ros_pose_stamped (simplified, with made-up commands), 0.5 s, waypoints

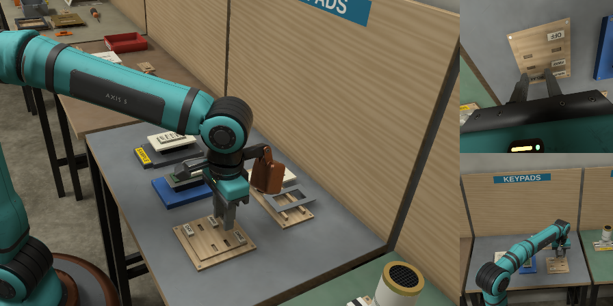R 362 -464 76, 0 0 -100, 29 96 0, 33. Camera -109 -909 670, 61 57 -55, 70 -72 4
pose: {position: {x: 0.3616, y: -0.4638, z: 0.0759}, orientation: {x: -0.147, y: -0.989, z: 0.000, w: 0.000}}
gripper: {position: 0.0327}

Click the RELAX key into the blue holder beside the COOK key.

pose: {position: {x: 0.4130, y: -0.3094, z: 0.0927}, orientation: {x: -0.147, y: -0.989, z: -0.001, w: 0.000}}
gripper: {position: 0.0227}
